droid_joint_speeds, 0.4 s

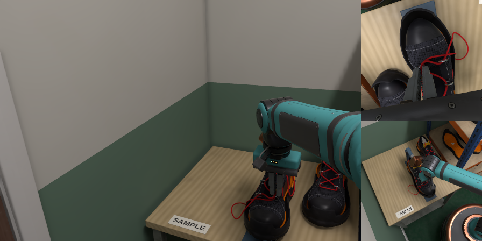R joints -41 -7 110 -3 72 34, 479 343 112, 10 1 -100, -13 99 0, 5. Camera -238 77 615, 73 58 -36, 61 -79 -7

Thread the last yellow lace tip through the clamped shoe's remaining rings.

[-0.04, -0.07, 0.11, -0.22, -0.36, -0.03, 1.00]
